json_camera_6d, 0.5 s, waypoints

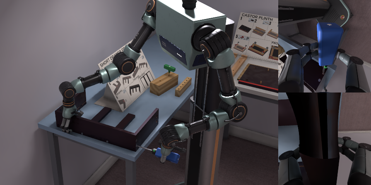R -351 191 2158, 1 86 51, -45 46 -77, 36, tips 0 -27 129, 12 26 131, -12 26 131. L 126 289 1938, 0 46 89, -39 82 -43, 35, tips 0 30 146, 12 -23 144, -12 -22 144. Base. Camera 1270, 0 -86 -51
{"right": {"position": [-0.351, 0.191, 2.158], "rotation": [0.895, 0.217, -0.390, -0.446, 0.458, -0.769], "gripper": 0.036, "thumb": [0.000, -0.027, 0.129], "index": [0.012, 0.026, 0.131], "middle": [-0.012, 0.026, 0.131]}, "left": {"position": [0.126, 0.289, 1.938], "rotation": [0.923, 0.343, -0.177, -0.386, 0.817, -0.428], "gripper": 0.035, "thumb": [0.000, 0.030, 0.146], "index": [0.012, -0.023, 0.144], "middle": [-0.012, -0.022, 0.144]}, "base": [0.000, 0.000, 0.000]}

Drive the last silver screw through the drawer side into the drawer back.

{"right": {"position": [-0.342, 0.206, 2.171], "rotation": [0.894, 0.217, -0.391, -0.447, 0.470, -0.761], "gripper": 0.036, "thumb": [0.000, -0.027, 0.130], "index": [0.012, 0.027, 0.130], "middle": [-0.012, 0.027, 0.130]}, "left": {"position": [0.122, 0.289, 1.936], "rotation": [0.928, 0.335, -0.165, -0.373, 0.853, -0.366], "gripper": 0.020, "thumb": [0.000, -0.013, 0.124], "index": [0.012, 0.006, 0.133], "middle": [-0.012, 0.007, 0.132]}, "base": [0.000, 0.000, 0.000]}
